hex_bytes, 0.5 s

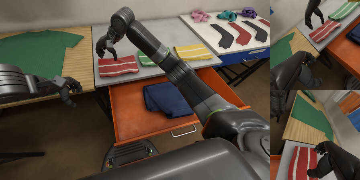R -135 372 437, 4 99 11, -96 1 28, 65, tips 15 7 125, 21 87 125, 4 87 125, -12 88 122, -27 87 110. L -241 388 198, 13 98 -14, 5 -15 -99, 61, tips 15 -9 124, 21 -85 125, 4 -85 125, -12 -85 121, -28 -87 109. Base. Head -14 52. Camera 651, 3 85 52, 100 -3 0

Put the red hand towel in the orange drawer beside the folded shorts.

8579E99B187F9203AF5268008008008008008008008008008008008008008008007FC8028008008008005EC800800800800800800800800800800800800800800800800800800800800
